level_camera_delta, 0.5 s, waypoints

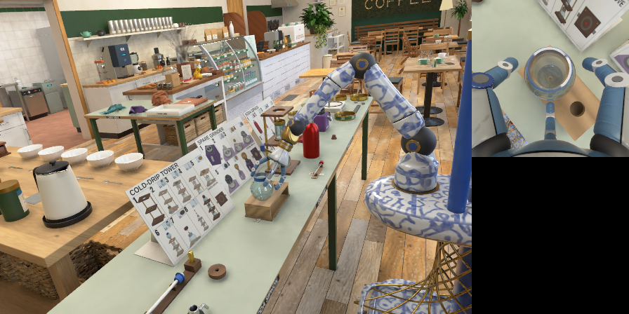R 50 601 1235, -57 78 -24, 3 31 95, 111, tips 0 -64 146, 55 32 146, -55 32 146. Base. Camera 1535, -4 36 93, 99 12 0

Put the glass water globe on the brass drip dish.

R492515497500500501492t500506500i496498500m504497500 B500500500
